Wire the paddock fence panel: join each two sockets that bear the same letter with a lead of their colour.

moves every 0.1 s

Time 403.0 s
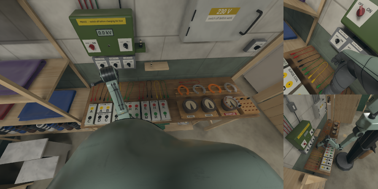C558 R446645360500600500468500595115t519487648i527625649m505626650r484626645e480656285 E481557

hold
E490496
E465485
E432470
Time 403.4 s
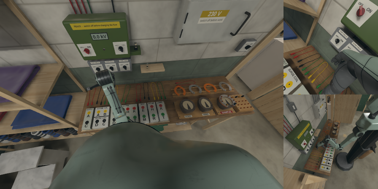C556 R436646354500600500460500592115t519487648i527625649m505626650r484626645e476657282 E476555

E402456
E384448
E383447
E400455
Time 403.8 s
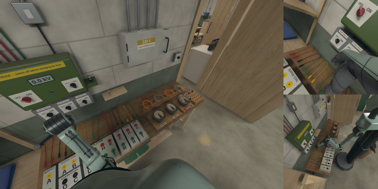C543 R385651306500600500422500562115t519487648i527625649m505626650r484626645e454662261 E448543

E431469
hold
hold
hold
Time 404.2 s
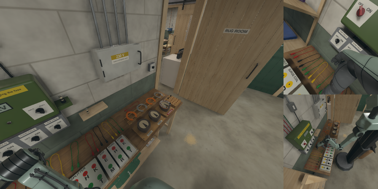C539 R373653284500600500412500547115t519487648i527625649m505626650r484626645e449664252 E438538

hold
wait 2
R501500500
R505502502502497500500
R510505505504493500500
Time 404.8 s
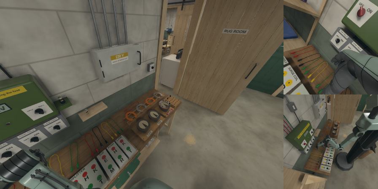C539 R374653284500600502410499544115t519487648i527625649m505626650r484626645e450664252 E438538

R519510510506487500500
R528515514509482499500
R537519517512477499500
R541521517514474499500
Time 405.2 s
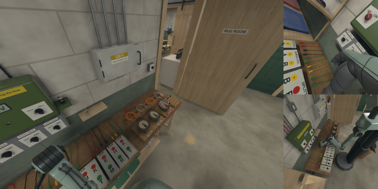C539 R387661291498598518401495514115t519487648i527625649m505626650r484626645e463669251 E438538

R541522515514474499500
R540521513513475499500
R537519512512477499500
R533518510511479499500
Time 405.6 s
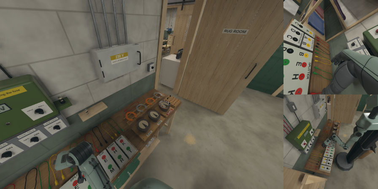C539 R404669297488593534403497475115t519487648i527625649m505626650r484626645e480674244 E438538

R525514507509484499500
R515508504506490499500
R507504502
R502502501500499499500
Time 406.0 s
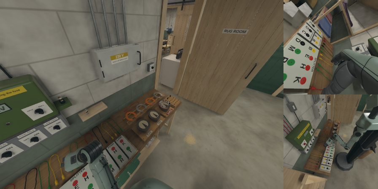C539 R410672299483590539407499463115t519487648i527625649m505626650r484626645e485675240 E438538

hold
hold
hold
B500500502
B501500507
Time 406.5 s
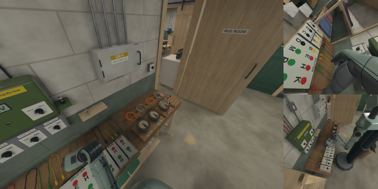C539 R410672299484591539407500462115t519487648i527625649m505626650r484626645e485675241 E438538

B502500513
B504500518
B505500524
R499500499 B505500529
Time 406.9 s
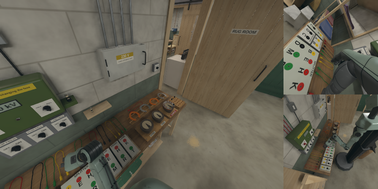C539 R410672299484591539407499462115t519487648i527625649m505626650r484626645e485675241 E438538

B506500534
B507500539
B507500543
B508500547
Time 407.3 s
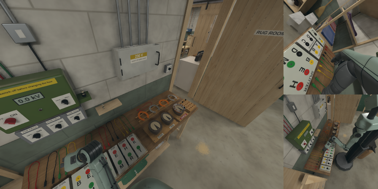C539 R410672299484591539407500462115t519487648i527625649m505626650r484626645e485675241 E438538

B509500551
B510501555
R499500499 B511501558
B511501560
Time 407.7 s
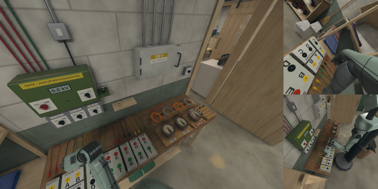C539 R410672299484591539407500462115t519487648i527625649m505626650r484626645e485675241 E438538

B511501563
B511501565
B512501566
B512501567
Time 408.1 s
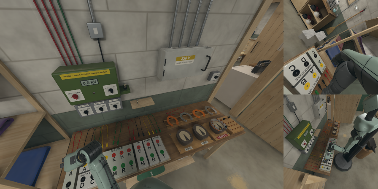C539 R410672299484591539407500462115t519487648i527625649m505626650r484626645e484675241 E438538

B512501568
B512501568
B512501567
B512501567
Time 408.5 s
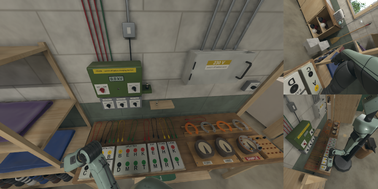C539 R410672299484591539407500462115t519487648i527625649m505626650r484626645e485675241 E438538

B512501565
B512501564
B511501562
B510501559
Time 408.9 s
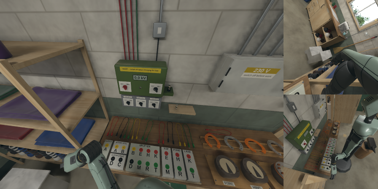C539 R410672299484591539407500462115t519487648i527625649m505626650r484626645e485675240 E438538

B510501556
B509501553
B509501549
B508501544
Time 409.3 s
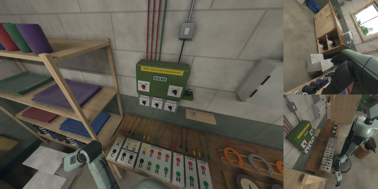C539 R410672299484591539407500462115t519487648i527625649m505626650r484626645e485675241 E438538

B507501540
R501500500 B506501536
B505501531
B505501526
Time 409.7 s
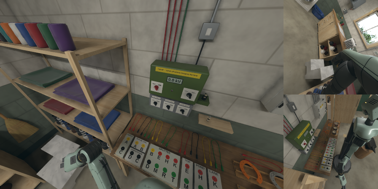C539 R410673299484591539407500462115t519487648i527625649m505626650r484626645e485675241 E438538

R500500501 B504500521
R500500501 B503500516
B501500510
R501499500 B500500505
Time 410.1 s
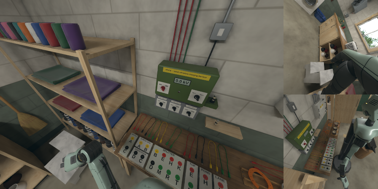C539 R410673299484591539407500462115t519487648i527625649m505626650r484626645e485675241 E438538

B497500502
B490500501
B481500500
B472500501
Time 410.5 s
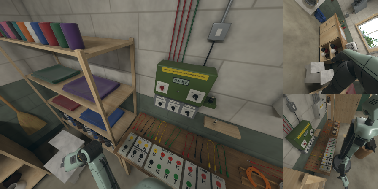C539 R411673299484591539407500462115t519487648i527625649m505626650r484626645e486675240 E438538

B465500503
B458500503
B452500502
B447500502
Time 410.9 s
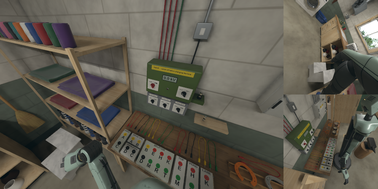C539 R410673299484591539407500462115t519487648i527625649m505626650r484626645e485675241 E438538

B444500501
B442500501
B440500501
B440500501
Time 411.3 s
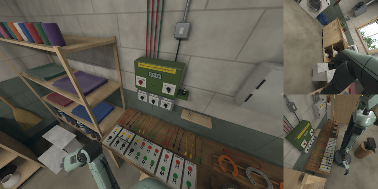C539 R410672299484591539407500462115t519487648i527625649m505626650r484626645e485675241 E438538

B441500500
B443500500
B447500500
B452500501
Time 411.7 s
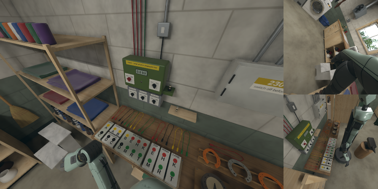C539 R410672299484591539407499462115t519487648i527625649m505626650r484626645e484675241 E438538

B458500501
B464500500
B472500500
B480500500
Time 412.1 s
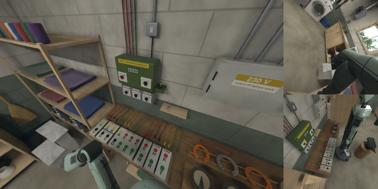C539 R410672299484591539407499462115t519487648i527625649m505626650r484626645e484675241 E438538

B488500500
hold
hold
hold
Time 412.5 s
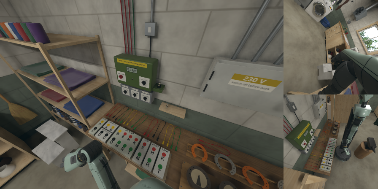C539 R410672299484591539407499462115t519487648i527625649m505626650r484626645e485675241 E438538

hold
hold
hold
hold
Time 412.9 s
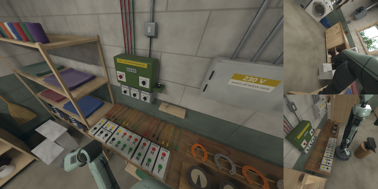C539 R410672299484591539407500462115t519487648i527625649m505626650r484626645e484675241 E438538

hold
hold
Ri498500500m500489500r500496501
Ri496500500m500459491r499473499
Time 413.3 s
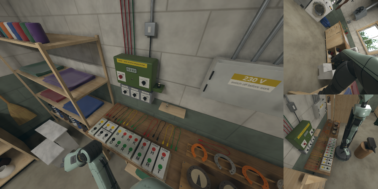C539 R410672299484591539407500462115t519487648i527625649m505623650r484625646e485675241 E438538

Ri494500499m501435465r501433476
Ri494500499m503443447r503430446
Rm501470456r503456439
Rm500492479r502488459
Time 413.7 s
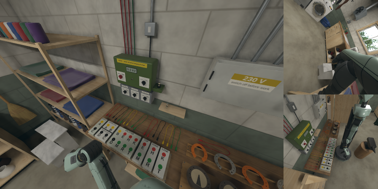C539 R410672299484591539407500462083t519487647i520625648m507554600r486549596e485675241 E438538

Rm501499490r500501486
Rm501500494r500501495
Rr500500498
hold
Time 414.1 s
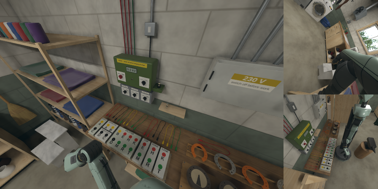C539 R410672299484591539407500462083t520487647i519625648m508553590r486549580e485675241 E438538

hold
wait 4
R497500496500499500500t500503501i500491502
R494500492500498500500t500506501i500487502
R492500489500497500500t500509501i500486501
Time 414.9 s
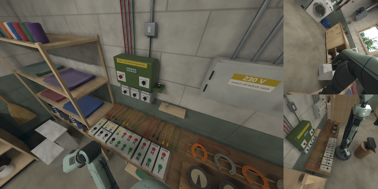C539 R409672297483591539408500461076t520490648i519617650m508553590r486548579e484675240 E438538

R492500488500496500500t500510500i500488500
R492500488500496500500t500510500i500490500
R494500491t500510500i500490495
R497500495500499500500t500511500i501490489
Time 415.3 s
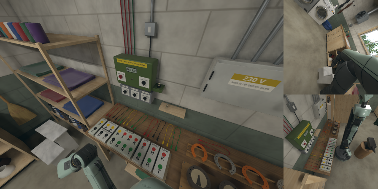C539 R405672292482591538410500457055t520503649i520601649m508553590r486548579e484675240 E438538

Rt500510497i502490484
R500500500t500510491i502491486
Rt501511484i502491492
Rt502509483i502491497
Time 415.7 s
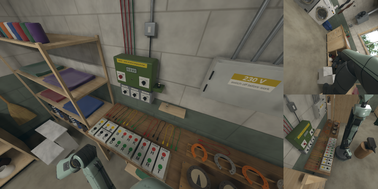C539 R405672292481591538410500456034t521517640i522588631m508553590r486548579e484675240 E438538

R500502500t502509489i501494499
R500508500t501509495i500494500e500508500
R500516500t500510499i500495500e500517501
R500521500i500496500e500521500
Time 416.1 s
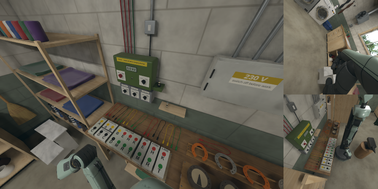C539 R405673292482591538410500456018t522529629i523580631m508553590r486548579e484675240 E438538

R500519500t500502500e500520501
R500514500t500501500i500499500e499517502
R500506500t500502500
hold
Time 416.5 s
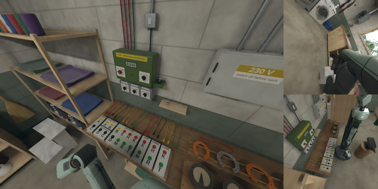C539 R405672292481591538410500456014t522533629i523578631m508553590r486548579e484675240 E438538

Rt501504498i501495498m500500498r500500499
Rt500501500i500499500m499500500r500500501
Rt500503499i500497499m500500499r501500500
R501500500t500500501i500503501m500500501r500500501
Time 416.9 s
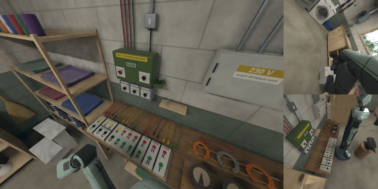C539 R405672292481591538410500456009t522536628i524575630m508553589r487548580e484675240 E438538

R505500504499502501500
R512501509498504501500
R523501516498508501500t500499500
R533501523497512502500
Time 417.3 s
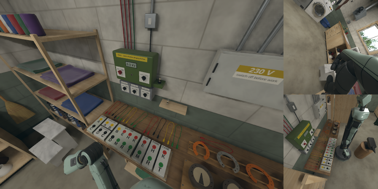C539 R413673297483591537406497465011t522535629i524578631m508553590r486548580e486675238 E438538

R541501529496515502500
R546502532496517502500
R547502533496518502500
R547502534496519502500
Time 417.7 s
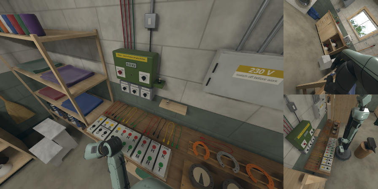C539 R433673312488593534401491490011t522535629i524578631m508553590r486548580e490675236 E438538

R548502535495519502500
R549502535495520502500
R550502536495521502500
R551501536495521502500
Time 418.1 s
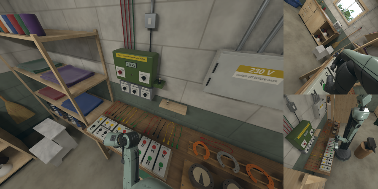C539 R455674327493596528403486522011t522535629i524578631m508553590r486548580e491675240 E438538

R550501536495521502500
R550502536495521502500
R550502536496520502500
R550501537496520502500
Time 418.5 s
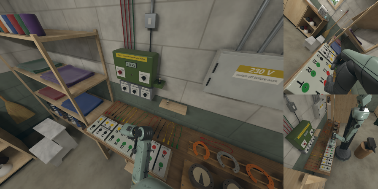C539 R478675342496597522415484551011t522535629i524578631m508553590r486548580e494674249 E438538

R551501537495521502500
R551502536495521502500
R550502536495520502500
R550501536496519502500
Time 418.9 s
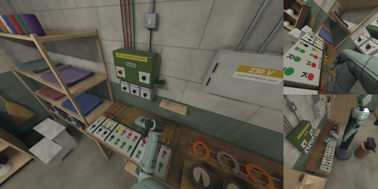C539 R501676358497599515436486575011t522535629i524578631m508553590r486548580e501671261 E438538

R548503535496518502500
R544507532496516501500
R535514524497513501500
R523522516499509500500
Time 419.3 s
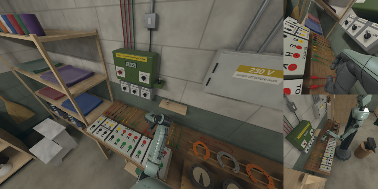C539 R518681370496599509454490588011t522535629i524578631m508553590r486548580e507666270 E438538

R512532507500505499500
R503538501
R498539498
R497534497
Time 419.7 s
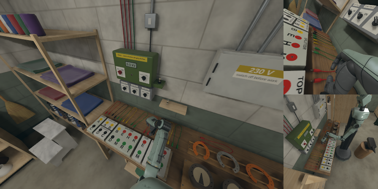C539 R520697370497600509456490589011t522535629i524578631m508553590r486548580e506668266 E438538

R498525497
R499515499500501500500
R499508499
hold
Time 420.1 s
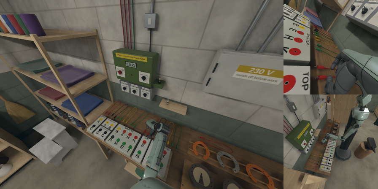C539 R519704370497600509457490590011t522535629i524578631m508553590r486548580e505669263 E438538

hold
hold
hold
R499505497501500500500
R497510495
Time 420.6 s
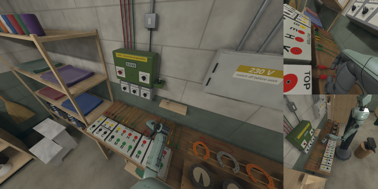C539 R519705369497599510457490590011t522535629i524578631m508553590r486548580e504670262 E438538

R496513494
R497515494
R498514496500501499500
R500511499
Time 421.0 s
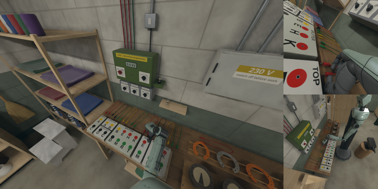C539 R518711367497599510458490590011t522535629i524578631m508553590r486548580e503671259 E438538

R500509499500500500500
R500506500
hold
hold
hold
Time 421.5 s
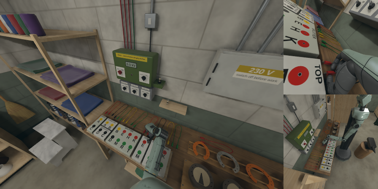C539 R518713367497599510458490590011t522535629i524578631m508553590r486548580e502671258 E438538

R500502500
R500503500
hold
hold
Rt500503501i500496500
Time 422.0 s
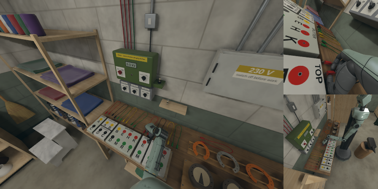C539 R518714367497599510458490590011t522535628i524578631m508553590r486548580e502671258 E438538

Rt500505501i500495500
Rt500504500i500495500
Ri501495500
Rt500500499i500496498r500500499
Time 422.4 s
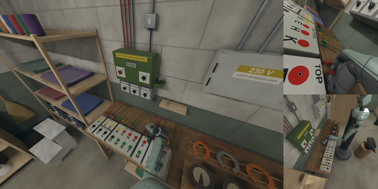C539 R518714367497599510458490590005t522539628i524572631m508553590r486548580e502671258 E438538

Rm500500498r500500498
R500501499t500502499i500497498m500500497r500500497
R500499499
R500494500
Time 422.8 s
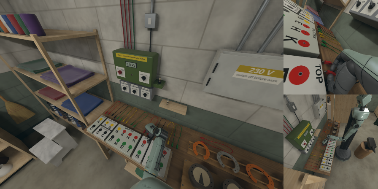C539 R518713367497599510458490590003t522540627i524570629m508553587r486548577e502671258 E438538

R499487502t501503500i501497500m500500499
R497477505t501503499m500500499r500500499
R494468508500501499500t501504499i501496499m500500498
R492459512499504496500t500505498i500495498r500501499
